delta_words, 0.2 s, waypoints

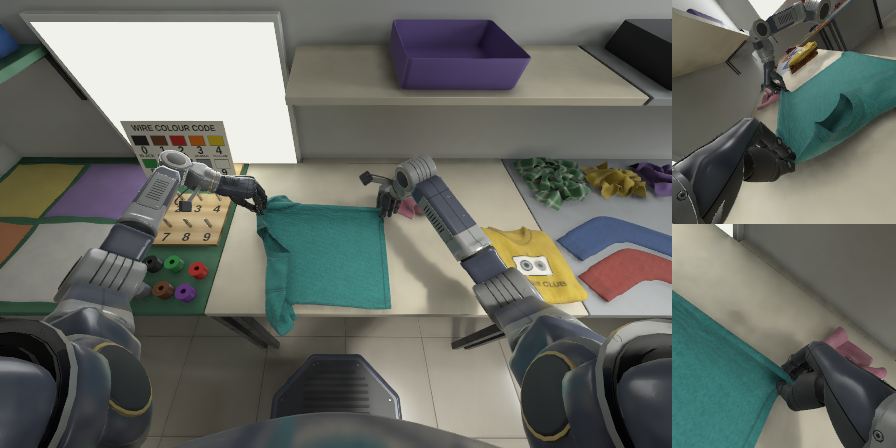R 140 602 456, -9 96 -25, 0 26 97, 0, tips 17 47 121, 21 59 126, 4 55 124, -13 53 122, -28 54 109. L -230 580 459, 29 96 3, -95 30 -10, 0, tips 16 -39 126, 25 -51 126, 5 -49 126, -13 -47 121, -28 -49 110. Base. Head 0 55. Camera 1400, 0 82 57, 100 0 0

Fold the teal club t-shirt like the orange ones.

R right 0t502517492i499483494m500497498r500500500l500500500 L left 8 down 14 tipright 5t502473489i495515494m500507497r500500500l500500500 B500500500
